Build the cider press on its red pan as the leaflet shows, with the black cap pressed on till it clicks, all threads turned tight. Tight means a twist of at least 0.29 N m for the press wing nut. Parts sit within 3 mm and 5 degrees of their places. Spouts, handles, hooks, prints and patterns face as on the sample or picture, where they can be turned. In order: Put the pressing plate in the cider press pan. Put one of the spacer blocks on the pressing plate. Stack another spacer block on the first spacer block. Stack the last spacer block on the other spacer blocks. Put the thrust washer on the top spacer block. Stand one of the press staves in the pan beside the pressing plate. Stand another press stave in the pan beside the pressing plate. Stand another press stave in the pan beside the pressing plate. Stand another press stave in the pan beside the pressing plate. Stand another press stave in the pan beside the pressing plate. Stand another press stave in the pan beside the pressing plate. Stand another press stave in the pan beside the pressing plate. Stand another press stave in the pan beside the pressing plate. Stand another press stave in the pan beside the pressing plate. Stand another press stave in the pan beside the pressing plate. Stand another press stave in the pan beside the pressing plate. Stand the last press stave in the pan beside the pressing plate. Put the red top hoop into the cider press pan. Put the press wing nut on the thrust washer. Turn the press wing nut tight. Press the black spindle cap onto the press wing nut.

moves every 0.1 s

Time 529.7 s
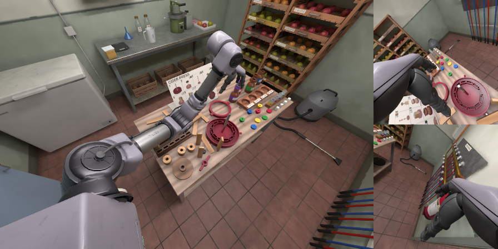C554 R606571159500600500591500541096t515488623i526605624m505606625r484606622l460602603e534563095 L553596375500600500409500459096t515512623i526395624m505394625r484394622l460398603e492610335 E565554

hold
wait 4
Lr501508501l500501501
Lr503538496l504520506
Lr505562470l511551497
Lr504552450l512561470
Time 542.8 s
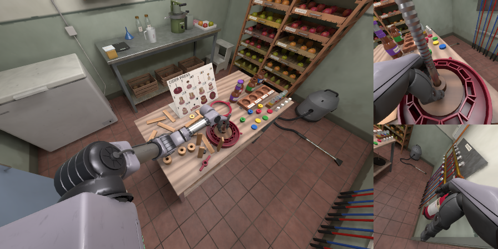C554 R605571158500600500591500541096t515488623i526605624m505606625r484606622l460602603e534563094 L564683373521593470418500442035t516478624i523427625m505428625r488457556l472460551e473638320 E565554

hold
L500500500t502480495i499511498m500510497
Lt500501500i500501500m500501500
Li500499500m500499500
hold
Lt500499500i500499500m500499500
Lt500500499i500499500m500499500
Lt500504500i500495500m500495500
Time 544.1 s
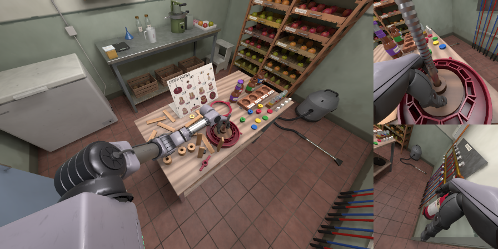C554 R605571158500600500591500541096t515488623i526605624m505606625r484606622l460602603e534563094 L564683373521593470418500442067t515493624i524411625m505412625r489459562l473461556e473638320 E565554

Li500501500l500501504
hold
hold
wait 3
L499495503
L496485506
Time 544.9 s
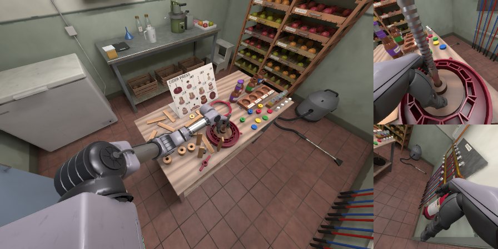C554 R605571158500600500591500541096t515488623i526605624m505606625r484606622l460602603e534563094 L563681374521593470418500442068t515495624i524411625m505412625r489460566l473462560e472638320 E565554

L492477507501496500500
L486473503503491500500
L476476498505486500500
L464483494505485500500
L455491492505486499500
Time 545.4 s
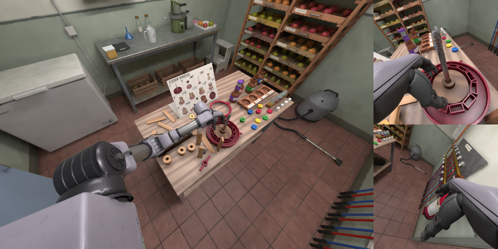C554 R605571158500600500591500541096t515488623i526605624m505606625r484606622l460602603e534563094 L551670374527595482432505427068t515495624i524411625m505412625r489460566l473462560e458642320 E565554

L450496491505487499500
L448500489504487499500
L449501488504487499500
L450501486504487500500
L451501483505486500500
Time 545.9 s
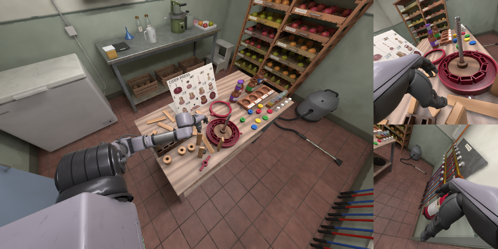C554 R605571158500600500591500541096t515488623i526605624m505606625r484606622l460602603e534563094 L523669369531595498452513413068t515495624i524411625m505412625r489460566l473462560e424639318 E565554

L453500479505485499500
L455500475505484499500
L459500473502486499500
L461501469497489498500
L465500466493493498500
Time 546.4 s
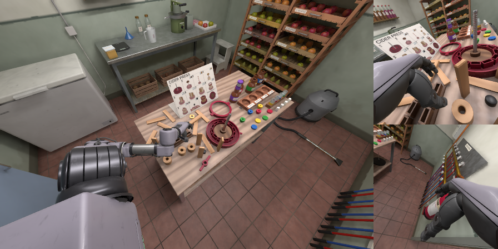C554 R605571158500600500591500541096t515488623i526605624m505606625r484606622l460602603e534563094 L500668354533594508476517404068t515495624i524412625m505412625r489460566l473462560e400630311 E565554

L470500460490495497500
L478508461489496497500
L483522466489496497500
L490527477491497497500
L495523489494498498500
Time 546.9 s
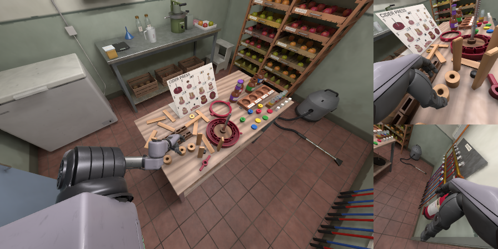C554 R605571158500600500591500541096t515488623i526605624m505606625r484606622l460602603e534563094 L491676337538592494483501401068t515495624i524412625m505412625r489460566l473462560e389628296 E565554

L499514498
L500507500
hold
hold
hold
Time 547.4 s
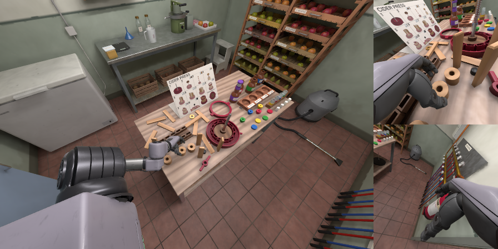C554 R605571158500600500591500541096t515488623i526605624m505606625r484606622l460602603e534563094 L491679337538592493483500401068t515495624i524412625m505412625r489460566l473462560e389629293 E565554

L500506500t500495500i500504500m500504500
L501512500t500494500i499505500m500505500
L501517499t500494500i499506500m500505500
L500519499t500495500i499505500m500505500
L499517500t500496500i500505500m500505500
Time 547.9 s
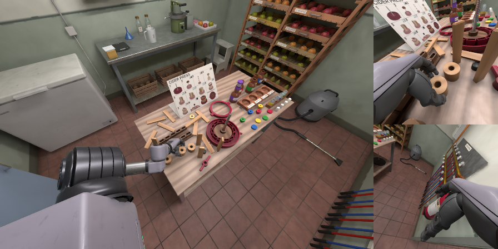C554 R605571158500600500591500541096t515488623i526605624m505606625r484606622l460602603e534563094 L491687337538592493483500401054t516487624i524419625m505418625r489460566l473462560e392633287 E565554

L500512500t500496500i500505500m500505500
L500506500t499496500i500505500m500505500
Lt499496500i500505500m500505500
Lt500495500i500503500m500503499
Lt502478496i499509498m500509497r500500498l500500498
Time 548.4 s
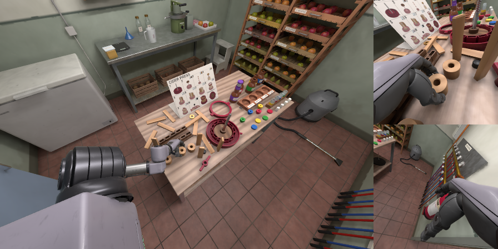C554 R605571158500600500591500541096t515488623i526605624m505606625r484606622l460602603e534563094 L491689337538592493483500401046t515485624i523423625m505423625r489460566l473462560e393635285 E565554

Lt504463490i499516497m500516495r500500497
Lt504460487i498519496m500519494l500500497
Lt504459486i498522495m500521493r500500497
L500498500r500500497l500500498
L500489500l500500498
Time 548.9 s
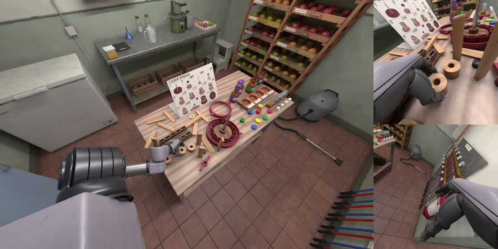C554 R605571158500600500591500541096t515488623i526605624m505606625r484606622l460602603e534563094 L491688337538592493483500401043t514482624i523424625m505424625r489460561l473462556e393635285 E565554

L500479502r500499497l500500498
L502471513502499501500
L505467526503498501500r500499497l500499498
L510475538503498501500
L513484548503499501500
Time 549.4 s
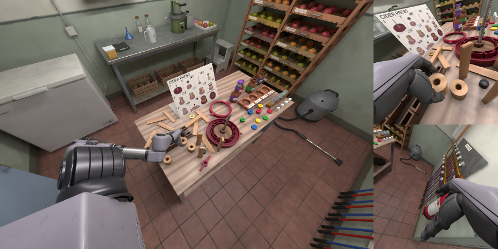C554 R605571158500600500591500541096t515488623i526605624m505606625r484606622l460602603e534563094 L494675350537593498486504401043t514482624i523424625m505424625r488458557l473461553e391624308 E565554

L517487548502500501500t506460485r500499499l500499498
L521483546501500501500
L528477540501500501500
L533473534500501501500
L536471526499502501500
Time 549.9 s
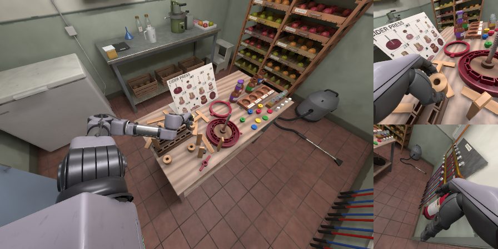C554 R605571158500600500591500541096t515488623i526605624m505606625r484606622l460602603e534563094 L508663372536593498484504401043t516482624i523424625m505424625r488457556l472460551e404614332 E565554

L538469521500503500500
L541467514499504500500
L542466510499505500500
L542465506499505499500
L541465503499505499500
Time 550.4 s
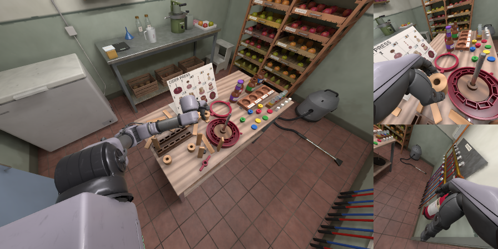C554 R605572158500600500591500541096t515488623i526605624m505606625r484606622l460602603e534563094 L531645378536593492476501403043t516482624i523424625m505424625r488457556l472460551e432632331 E565554

L541463501499505499500
L540462498500505499500
L540461496500505499500
L539462495500504500500
L539463494500504500500
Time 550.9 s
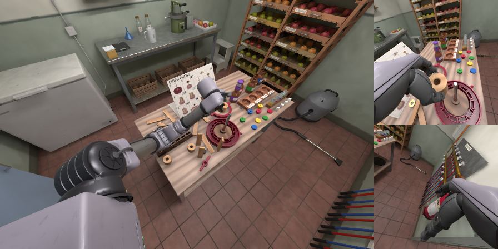C554 R605571158500600500591500541096t515488623i526605624m505606625r484606622l460602603e534563094 L552625376535593488467500406043t516482624i523424625m505424625r488457556l472460551e469634327 E565554

L538470493500505499500
L529499495500506499500
L520527496499506499500
L509535497499504499500
L502524500
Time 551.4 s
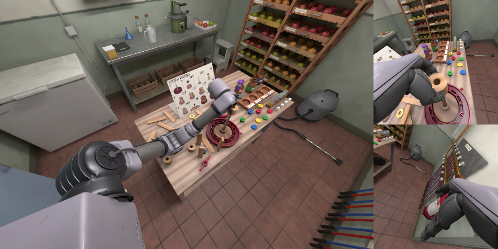C554 R605571158500600500591500541096t515488623i526605624m505606625r484606622l460602603e534563094 L564630373535592483459499409043t516482624i523424625m505424625r488457556l472460551e482633321 E565554

L500513501
hold
hold
hold
L500503500
L500507500
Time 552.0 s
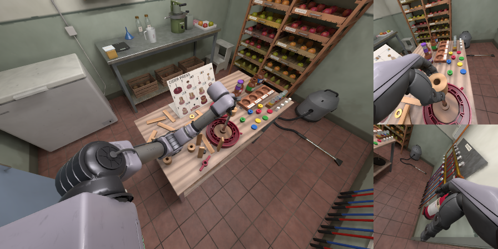C554 R605571158500600500591500541096t515488623i526605624m505606625r484606622l460602603e534563094 L564632373535592484459500409043t516482624i523424625m505424625r488457556l472460551e481635320 E565554

L500510500
L499511500
L499518500
L500526500
L500531500
